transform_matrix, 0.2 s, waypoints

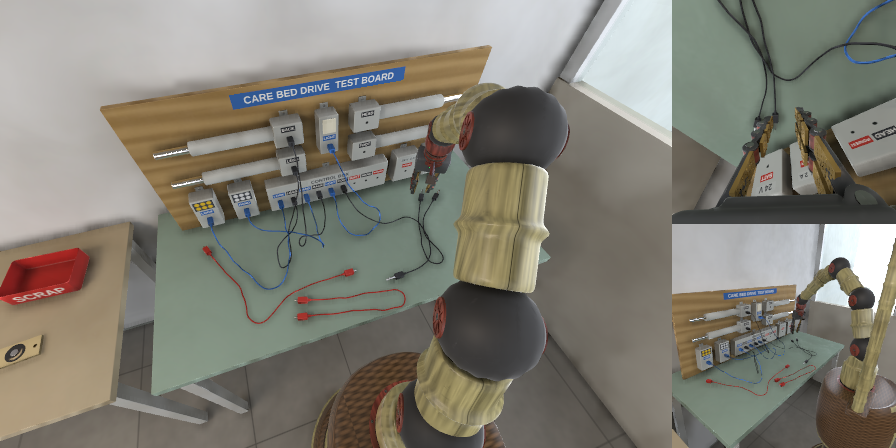R 625 -339 938, 22 -12 -97, 51 86 0, 36. Base. Head -19 52. Camera 45 165 1648, 58 -20 -79, -32 -95 0
matrix: -0.834 0.508 0.218 0.625 0.492 0.862 -0.124 -0.339 -0.251 0.004 -0.968 0.938; gripper: 0.036
base: 0.000 0.000 0.000
head: -0.331 0.907

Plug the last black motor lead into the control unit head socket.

matrix: -0.801 0.559 0.214 0.649 0.539 0.829 -0.148 -0.376 -0.260 -0.003 -0.966 0.897
head: -0.332 0.907
